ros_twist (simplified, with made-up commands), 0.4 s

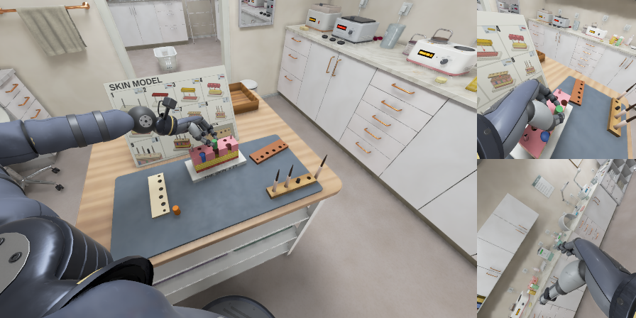R 375 -474 523, 98 -20 0, -20 -97 -11, 96, tips 15 -12 123, 21 106 124, 4 106 125, -13 107 122, -28 104 102. L 519 311 147, 11 -71 -69, -99 -16 0, 7, tips 15 -32 124, 16 -61 125, 6 -45 62, -10 -43 56, -22 -42 51. Base. Head 25 47. Camera 123 34 559, 62 29 -73, 42 -91 0

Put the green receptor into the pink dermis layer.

right_twist: {linear: {x: 0.000, y: 0.000, z: 0.000}, angular: {x: 0.00, y: 0.00, z: 0.00}}
right_gripper: {position: 0.096}
right_thumb: {thumb_x: 0.000, thumb_y: 0.000, thumb_z: 0.000}
right_index: {index_x: 0.000, index_y: 0.000, index_z: 0.000}
right_middle: {middle_x: 0.000, middle_y: 0.000, middle_z: 0.000}
right_ring: {ring_x: 0.000, ring_y: 0.000, ring_z: 0.000}
right_little: {little_x: 0.000, little_y: 0.000, little_z: 0.000}
left_twist: {linear: {x: 0.002, y: -0.002, z: -0.018}, angular: {x: 0.00, y: 0.00, z: 0.00}}
left_gripper: {position: 0.000}
left_thumb: {thumb_x: 0.000, thumb_y: 0.000, thumb_z: 0.000}
left_index: {index_x: 0.000, index_y: 0.000, index_z: 0.000}
left_middle: {middle_x: 0.000, middle_y: 0.000, middle_z: 0.000}
left_ring: {ring_x: 0.000, ring_y: 0.000, ring_z: 0.000}
left_little: {little_x: 0.000, little_y: 0.000, little_z: 0.000}
cmd_vel: {linear: {x: 0.000, y: 0.000}, angular: {z: 0.000}}
head: {pan: 0.00, tilt: 0.00}
